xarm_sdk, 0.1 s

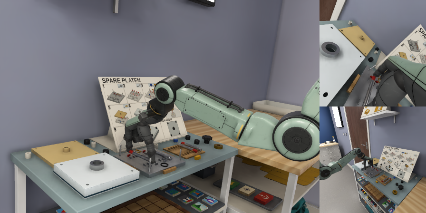R 670 155 47, 1 -16 -99, 100 9 0, 66, tips 19 -2 149, 20 112 152, 8 55 76, -13 52 67. Base. Camera -4 691 377, 73 -66 -19, -65 -75 9
arm.set_servo_cartesian([670.3, 154.8, 47.4, -179.9, 9.5, 95.1])
arm.set_gripper_position(490)
arm.move_thumb(19.4, -2.4, 148.8)
arm.move_index(19.6, 111.8, 151.9)
arm.move_middle(7.8, 54.5, 75.7)
arm.move_ring(-13.3, 52.1, 67.2)
base.move(0.0, 0.0, 0.0)

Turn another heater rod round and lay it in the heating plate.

arm.set_servo_cartesian([670.4, 154.8, 46.7, -180.1, 9.8, 95.1])
arm.set_gripper_position(376)
arm.move_thumb(20.2, 18.9, 150.0)
arm.move_index(20.6, 98.1, 153.5)
arm.move_middle(7.8, 54.1, 76.0)
arm.move_ring(-13.3, 52.2, 67.2)
